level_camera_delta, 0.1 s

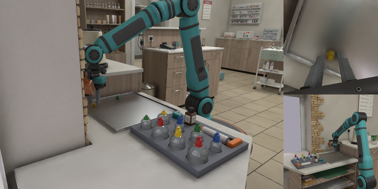R -221 341 960, 0 100 0, 98 0 -21, 28. Camera 1096, 1 30 95, 100 -2 0

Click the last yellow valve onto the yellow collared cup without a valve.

R500501499500500500472
